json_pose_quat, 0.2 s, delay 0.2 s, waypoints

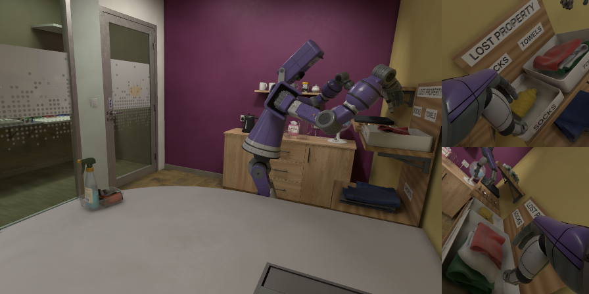R 511 -325 552, 39 18 -90, 48 79 37, 52, tips 15 13 124, 21 80 125, 4 80 125, -13 81 122. L 502 112 528, 15 -10 -98, -82 54 -18, 47, tips 15 -16 124, 21 -78 125, 4 -78 125, -12 -78 122. Base. Camera -84 -1711 617, -15 96 -22, 99 17 4
{"right": {"position": [0.511, -0.325, 0.552], "rotation": [0.166, 0.285, 0.932, 0.148], "gripper": 0.052, "thumb": [0.015, 0.013, 0.124], "index": [0.021, 0.080, 0.125], "middle": [0.004, 0.080, 0.125], "ring": [-0.013, 0.081, 0.122]}, "left": {"position": [0.502, 0.112, 0.528], "rotation": [0.042, -0.472, 0.877, -0.078], "gripper": 0.047, "thumb": [0.015, -0.016, 0.124], "index": [0.021, -0.078, 0.125], "middle": [0.004, -0.078, 0.125], "ring": [-0.012, -0.078, 0.122]}, "base": [0.000, 0.000, 0.000]}

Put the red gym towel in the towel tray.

{"right": {"position": [0.498, -0.327, 0.550], "rotation": [0.165, 0.298, 0.928, 0.155], "gripper": 0.062, "thumb": [0.015, 0.008, 0.124], "index": [0.021, 0.085, 0.125], "middle": [0.004, 0.085, 0.125], "ring": [-0.013, 0.086, 0.122]}, "left": {"position": [0.494, 0.115, 0.526], "rotation": [0.043, -0.472, 0.876, -0.088], "gripper": 0.058, "thumb": [0.015, -0.010, 0.124], "index": [0.021, -0.082, 0.125], "middle": [0.004, -0.082, 0.125], "ring": [-0.012, -0.083, 0.122]}}
